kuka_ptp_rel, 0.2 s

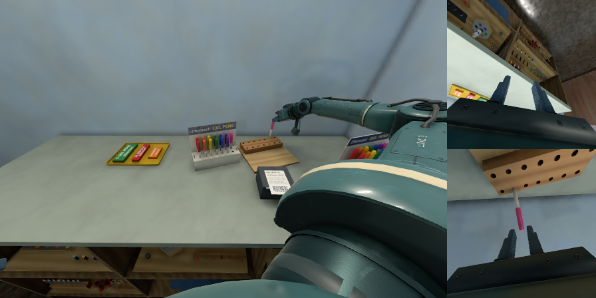R joints 37 98 -51 76 98 -26 2, 463 -724 171, 73 -29 -61, 38 93 0, 23. L joints 120 60 -125 122 -103 59 -125, 467 244 139, 42 -7 -90, 17 99 0, 46. Torso joints 370. Base. Head -40 36. Camera 96 -56 494, 62 -52 -58, -64 -77 0

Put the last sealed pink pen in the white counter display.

R: PTP_REL {A1 0.41, A2 -3.90, A3 1.61, A4 -3.90, A5 -1.46, A6 -1.30, A7 -1.74}
